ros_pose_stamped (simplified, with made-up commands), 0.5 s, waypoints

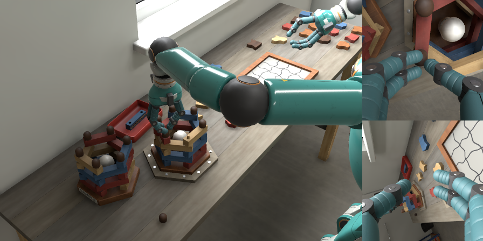R 488 -165 196, 56 66 -51, -33 -39 -86, 28, tips 0 -23 146, 12 22 147, -12 22 147. L 493 441 167, 0 1 -100, -39 -92 -1, 2, tips 0 11 144, 12 -8 145, -12 -8 145. Base. Camera -150 1027 924, 54 -54 -65, -71 -70 0
right_pose: {position: {x: 0.4880, y: -0.1654, z: 0.1964}, orientation: {x: -0.816, y: 0.299, z: -0.171, w: 0.464}}
right_gripper: {position: 0.0278}
right_thumb: {thumb_x: 0.0000, thumb_y: -0.0232, thumb_z: 0.1455}
right_index: {index_x: 0.0115, index_y: 0.0217, index_z: 0.1469}
right_middle: {middle_x: -0.0115, middle_y: 0.0217, middle_z: 0.1469}
left_pose: {position: {x: 0.4925, y: 0.4413, z: 0.1669}, orientation: {x: -0.980, y: 0.199, z: -0.001, w: 0.004}}
left_gripper: {position: 0.0016}
left_thumb: {thumb_x: 0.0000, thumb_y: 0.0106, thumb_z: 0.1443}
left_index: {index_x: 0.0115, index_y: -0.0084, index_z: 0.1449}
left_middle: {middle_x: -0.0115, middle_y: -0.0080, middle_z: 0.1451}
base: {forward: 0.0000, left: 0.0000, turn_left: 0.000}

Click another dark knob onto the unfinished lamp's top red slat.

right_pose: {position: {x: 0.4889, y: -0.1643, z: 0.1963}, orientation: {x: -0.817, y: 0.296, z: -0.169, w: 0.466}}
right_gripper: {position: 0.0271}
right_thumb: {thumb_x: 0.0000, thumb_y: -0.0224, thumb_z: 0.1455}
right_index: {index_x: 0.0115, index_y: 0.0217, index_z: 0.1470}
right_middle: {middle_x: -0.0115, middle_y: 0.0217, middle_z: 0.1471}
left_pose: {position: {x: 0.4925, y: 0.4413, z: 0.1449}, orientation: {x: -0.979, y: 0.204, z: 0.003, w: 0.005}}
left_gripper: {position: 0.0087}
left_thumb: {thumb_x: 0.0000, thumb_y: 0.0108, thumb_z: 0.1449}
left_index: {index_x: 0.0115, index_y: -0.0129, index_z: 0.1473}
left_middle: {middle_x: -0.0115, middle_y: -0.0120, middle_z: 0.1470}
base: {forward: 0.0002, left: -0.0003, turn_left: 0.000}
